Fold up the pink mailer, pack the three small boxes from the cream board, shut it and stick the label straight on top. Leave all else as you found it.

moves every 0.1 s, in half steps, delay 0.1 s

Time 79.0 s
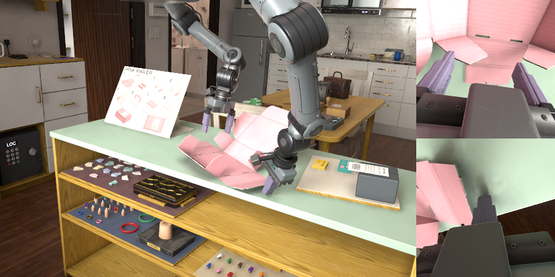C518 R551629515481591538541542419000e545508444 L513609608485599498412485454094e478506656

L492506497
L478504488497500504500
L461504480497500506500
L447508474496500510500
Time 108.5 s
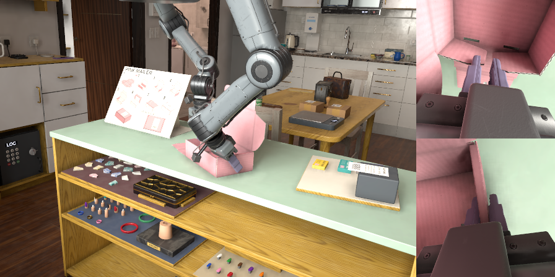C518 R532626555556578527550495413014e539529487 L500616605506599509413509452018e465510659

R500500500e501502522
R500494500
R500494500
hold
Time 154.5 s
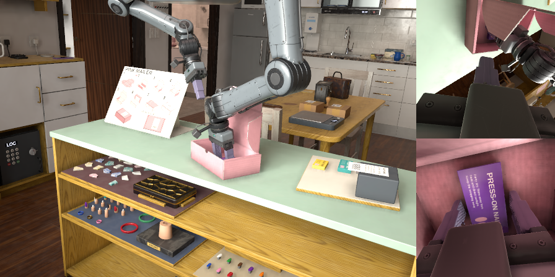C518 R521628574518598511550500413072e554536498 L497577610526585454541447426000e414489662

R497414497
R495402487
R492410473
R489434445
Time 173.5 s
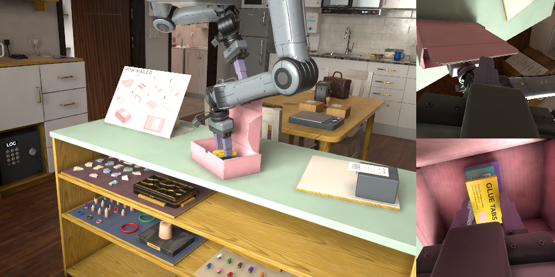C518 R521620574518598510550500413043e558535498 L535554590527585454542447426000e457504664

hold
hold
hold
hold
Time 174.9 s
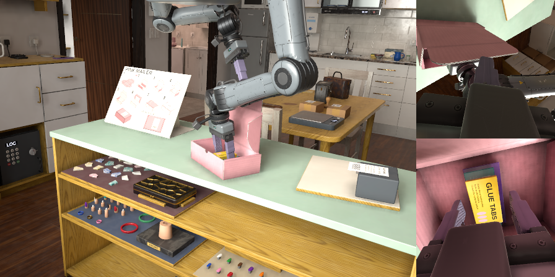C518 R521618574518598511550500413072e559535498 L535554591527585454542447426000e457504664

R494432489505498504460
R491436481510498507460
R489458459519498511500
R488480441528496516500
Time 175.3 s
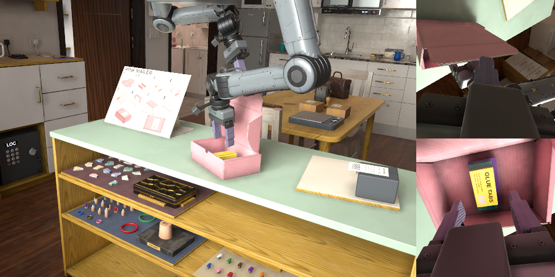C518 R519605569513597519551510414059e569531493 L535554591527585454542447426000e457504664

R488494427532496518460e575452456
R489500430532496518460e560456461
R491508450526498515470e532470461
R491516466519498511500 L500504500
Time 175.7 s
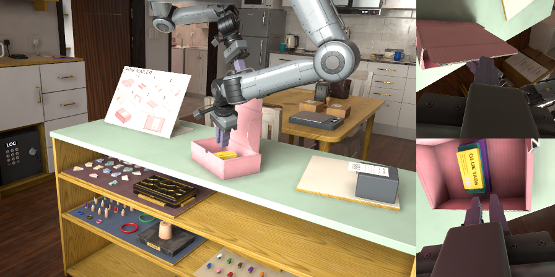C518 R517605555500591540550535421001e581523483 L535554590527585454542447426000e457503664

R489522476518498510500 L498516499
R492524479516498509500 L497528497
R496524485508498506500 L497530497
R497524497 L494524498
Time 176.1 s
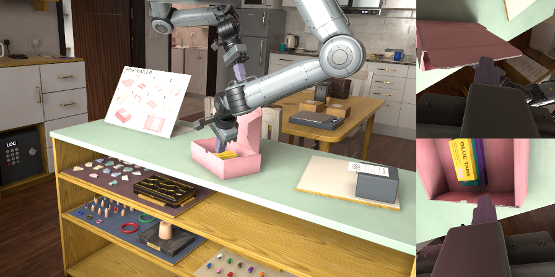C518 R515610550494587550549546426000e581521479 L535559590527585454542447426000e456505663

R498516504502500501500 L480514491
L465508481
L452516471
L448526469
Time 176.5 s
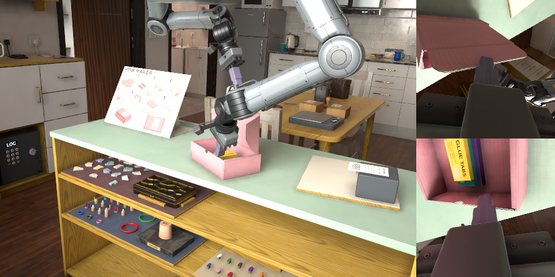C518 R515612551494586551548547426000e581521479 L528561586527585454542447426000e450507661

L448538469
L454550471
L466566479
L476570485502498501500
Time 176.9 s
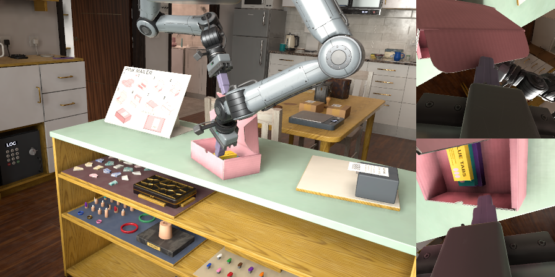C518 R515612551494586551548547426000e581521479 L518570581526585454542447426000e440509658

L489568491
R500498500 L497558497
R500478500 L498508499
R504458495499502502540e515486491 L496454500500498500540
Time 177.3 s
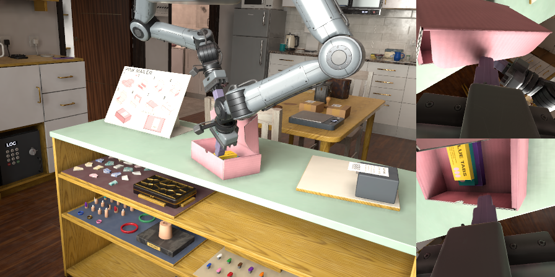C518 R515610551493586550548547426000e581521478 L516579579527585454542447427000e437512655

R531458474497508507540e537460470 L487430516498492506540
R558466451496512515540e553432449 L476430535494484508540
R570470439496516520540e557414437 L478450560493482510540
R570472439498518521540e550408439 L481476579493482512500
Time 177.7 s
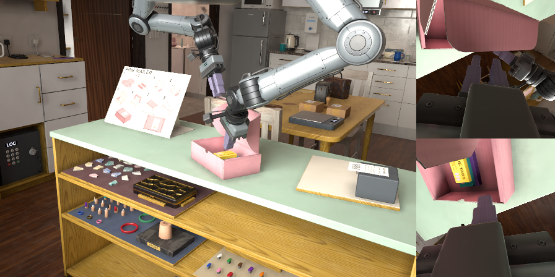C518 R525602541489587549537549421004e591508469 L513565587527584454552447433033e432503661

R573470451498516521540 L486494590491480511500
R579466468495516522500 L489506591492480509500
R580464502495516522500 L501522585493482510500
R575462532495516522500 L514538578493482510500
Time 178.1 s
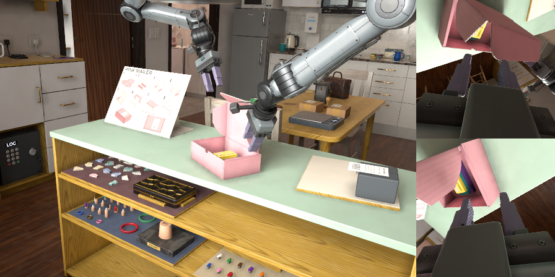C518 R542594535481586548518551416044e600488459 L510566606527584453565448445044e424493665

R571462552496516520500 L530554561492480509500
R563464562496516520500 L542566540492480509500e535532495
R540472569495516522500 L543572506493480510500e543544490
R514480574496516520500 L538566482494482508500
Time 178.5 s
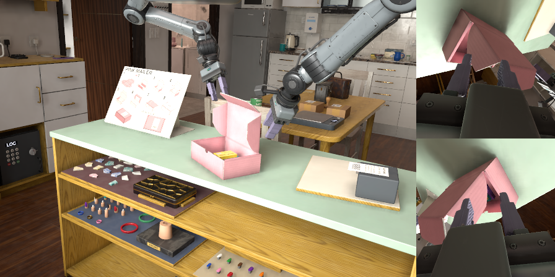C518 R555586548474584548499550413044e604482462 L519580615528583451576450459044e431499663

R499490548497510512500 L519542482498490506500
R497498516 L503514493
hold
hold
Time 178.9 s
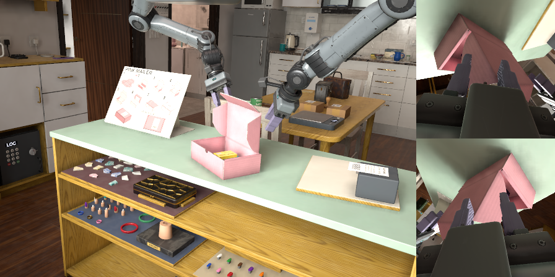C518 R555585554472583548493548413044e606484466 L521585612528583452579452463044e434503661

hold
hold
hold
L502500501
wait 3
R483500523e507514525 L514500478
R470500546500502500500e509530545 L526500455
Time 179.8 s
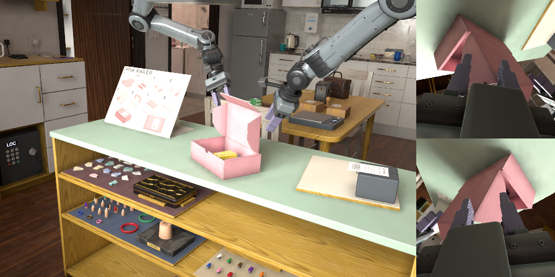C518 R555585554472583548493548413044e606486467 L522585612528583452579452463044e435504661

R473500547 L528498455
R478502530 L515500465
R468508504 L487508470
R455514483 L463516469
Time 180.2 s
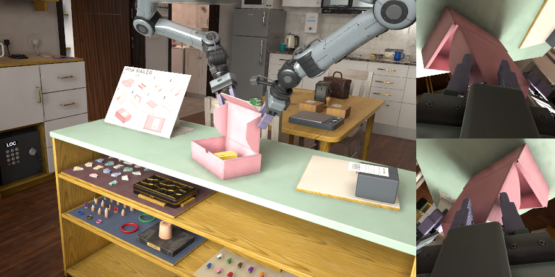C518 R549586563473583549492548413044e607491474 L526585603528583452579452462045e438508659

R450522474 L452524471
R456530475 L456530475
R458546476 L456546475
R458560471 L453560478
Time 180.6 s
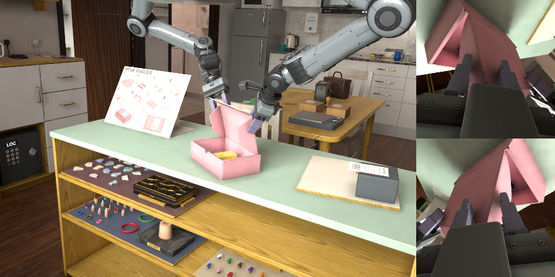C518 R539591558472583549492548413045e602498473 L517591597528583452579452462045e431509656

R469562471e480532507 L457562488
R486556472e486522507 L469556502500500500500
R502550475500500500500 L478550515
R507546473 L481548520
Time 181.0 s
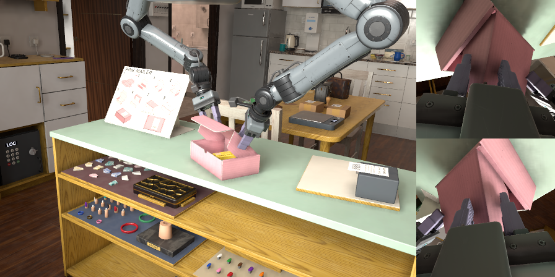C518 R533604552472583549492549413044e599503474 L509604596528583451579451463045e427510652

R508540482 L487540516
R508532492 L495532511
R504516500 L501518509
L502508505
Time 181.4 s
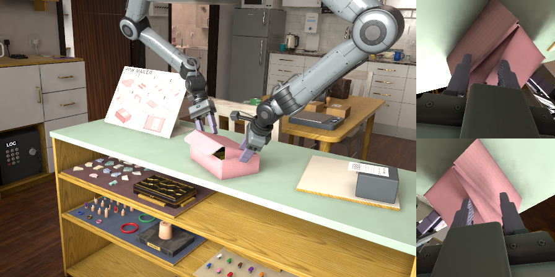C518 R535612548472583549492549413044e597505474 L506611598528583451579451463045e428512651

hold
hold
R502500501
hold
R498486499500502500500 L501486503
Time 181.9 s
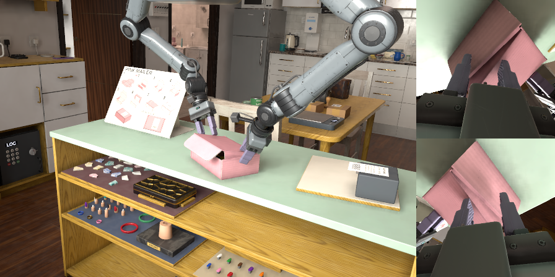C518 R535612548472583548492548413044e597505474 L506612599528583451579451462045e428512651

R493458497500504500500 L498460506502502501500
R498438499 L502440510502504501500e495470526
R512432507500502500500 L516430513
R522424509e524452480 L533440520498510499540
